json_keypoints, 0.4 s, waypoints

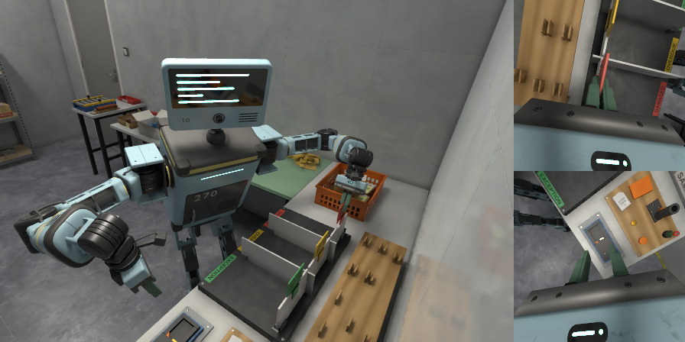R 465 -332 291, -2 34 -94, 100 7 0, 34. L 412 393 245, 18 -40 -90, -91 -40 0, 3. Base. Camera 992 -377 885, -74 47 -48, 51 86 4
{"right": {"points": [467.1, -373.1, 403.5, 437.7, -333.6, 290.8, 491.4, -330.0, 290.9]}, "left": {"points": [390.5, 441.2, 353.1, 401.7, 388.1, 245.4, 423.0, 397.5, 245.5]}, "base": [0.0, 0.0, 0.000]}

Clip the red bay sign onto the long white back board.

{"right": {"points": [467.6, -373.2, 403.3, 438.1, -333.8, 290.6, 491.9, -330.2, 290.6]}, "left": {"points": [376.5, 459.0, 339.6, 388.5, 406.7, 231.8, 407.0, 414.8, 231.8]}, "base": [-0.2, -0.1, 0.000]}
